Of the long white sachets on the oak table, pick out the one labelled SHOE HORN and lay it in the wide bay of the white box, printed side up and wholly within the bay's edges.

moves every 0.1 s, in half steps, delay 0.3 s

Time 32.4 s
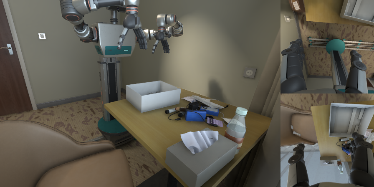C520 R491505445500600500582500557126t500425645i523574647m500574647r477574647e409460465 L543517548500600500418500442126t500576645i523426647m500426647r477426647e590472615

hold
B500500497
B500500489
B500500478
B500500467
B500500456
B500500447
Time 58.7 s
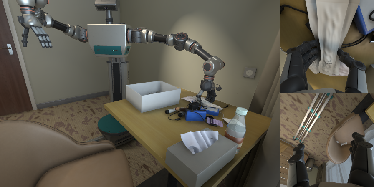C520 R357505455500600500598500479126t500425645i523574647m500574647r477574647e315460529 L610591465501600503406502467050t500535645i523467647m500468647r477468647e578498531

Lt500494498i500503499m500503499r500504499
hold
Lt500495499
hold
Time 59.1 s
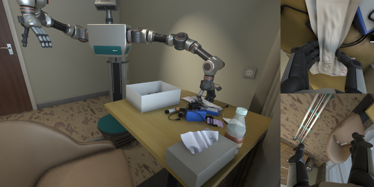C520 R357505455500600500598500479126t500425645i523574647m500574647r477574647e315460529 L610591464501600503406502467034t500528645i523475646m500475647r477475647e578498531

Li500502500
Lt500497500m500502500
Li500502500r500502500
hold
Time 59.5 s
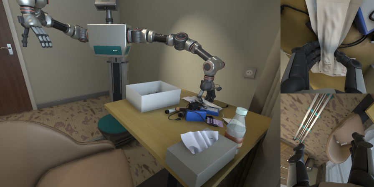C520 R357505455500600500598500479126t500425645i523574647m500574647r477574647e315460529 L611591465501600503406502467027t500523644i523478646m500479646r477479646e578498531

Lt500498500i500502500r500502500
Lt500497500i500502500m500502500r500502500
Li500502500
Li500502500r500502500
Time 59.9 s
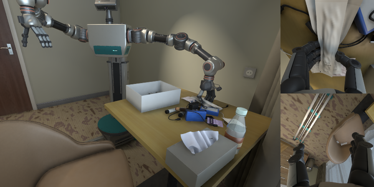C520 R357505455500600500598500479126t500425645i523574647m500574647r477574647e315460529 L610591465501600503406502467024t500522644i523479646m500480646r477480646e578498531

L502498501t500497500i500502500m500502500r500502500
L502494501i500502500r500503500
L500488500t500497500i500502500m500502500
L498484499i500502500
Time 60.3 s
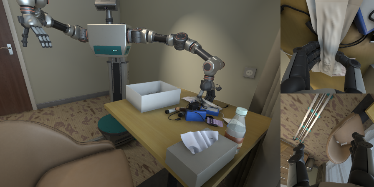C520 R357505455500600500598500479126t500425645i523574647m500574647r477574647e315460529 L610591464501600503406502467021t500521644i523480646m500481646r477481646e578498531

L500482500t500499500
L500480500
L500480500
L500482500t500501500
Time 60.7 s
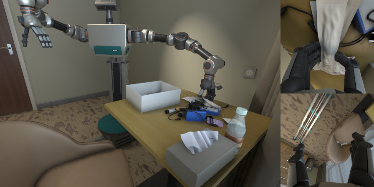C520 R357505455500600500598500479126t500425645i523574647m500574647r477574647e315460529 L611588465502600503406503467018t500518644i523482646m500483646r477483646e579497532

L500490500
hold
hold
hold
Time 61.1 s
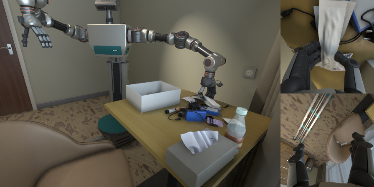C520 R357505455500600500598500479126t500425645i523574647m500574647r477574647e315460529 L611584465502600503406503467017t500519644i523483646m500483646r477483646e580495534

hold
hold
hold
hold
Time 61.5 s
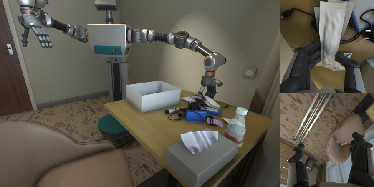C520 R357505455500600500598500479126t500425645i523574647m500574647r477574647e315460529 L611584465502600503406503467018t500520644i523483646m500483646r477483646e580495534

hold
hold
hold
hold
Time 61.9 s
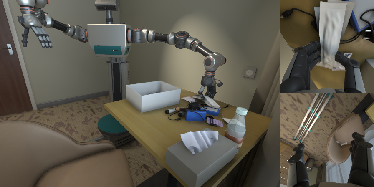C520 R357505455500600500598500479126t500425645i523574647m500574647r477574647e315460529 L611584465502600503406503467018t500520644i523483646m500483646r477483646e580495534

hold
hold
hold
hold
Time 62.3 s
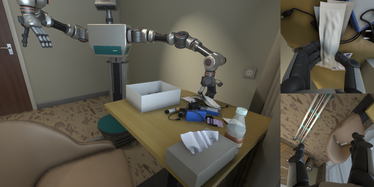C520 R357505455500600500598500479126t500425645i523574647m500574647r477574647e315460529 L611584465502600503406503467018t500520644i523483646m500483646r477483646e580495534

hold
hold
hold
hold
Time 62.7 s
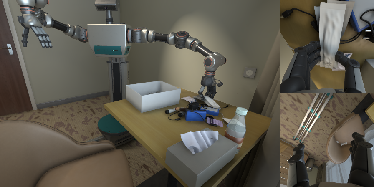C520 R357505455500600500598500479126t500425645i523574647m500574647r477574647e315460529 L611584465502600503406503467018t500520644i523483646m500483646r477483646e580495534

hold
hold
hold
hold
